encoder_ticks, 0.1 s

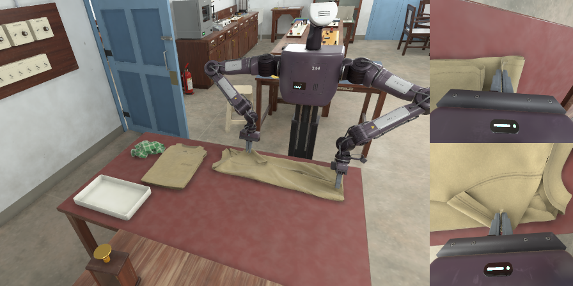R joints 74 81 -125 135 -38 -43 -57, 261 -263 51, 21 1 -98, 1 -100 0, 4. L joints 64 65 -109 122 -35 -47 37, 382 228 36, 40 1 -92, 92 4 40, 2. Torso joints 801. Base. Camera 1441 125 932, -74 -38 -55, -41 91 -7
2893,2973,620,3588,1617,1561,1404,4,2774,2790,812,3431,1646,1513,2474,2,801,0,0,2048

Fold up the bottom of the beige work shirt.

2918,2964,647,3592,1552,1582,1456,0,2781,2784,825,3428,1609,1527,2499,0,801,0,0,2048
